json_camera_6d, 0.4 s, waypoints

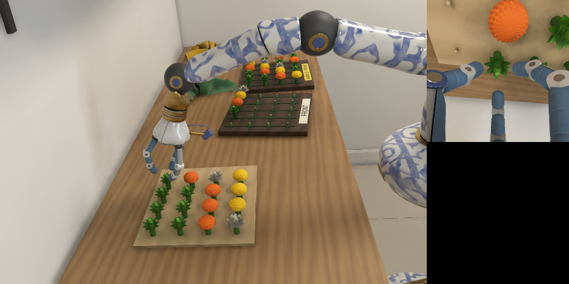R -122 72 1208, -17 88 43, -44 33 -84, 42, tips 0 -29 147, 25 14 146, -25 15 146. Base. Camera 663, -11 -88 -45
{"arm": {"position": [-0.122, 0.072, 1.208], "rotation": [0.884, 0.331, -0.329, -0.435, 0.328, -0.838], "gripper": 0.042, "thumb": [0.000, -0.029, 0.147], "index": [0.025, 0.014, 0.146], "middle": [-0.025, 0.015, 0.146]}, "base": [0.000, 0.000, 0.000]}

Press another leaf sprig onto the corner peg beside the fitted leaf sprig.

{"arm": {"position": [-0.119, 0.088, 1.216], "rotation": [0.880, 0.336, -0.335, -0.442, 0.324, -0.837], "gripper": 0.041, "thumb": [0.000, -0.028, 0.146], "index": [0.026, 0.014, 0.146], "middle": [-0.025, 0.014, 0.147]}, "base": [0.000, 0.000, 0.000]}
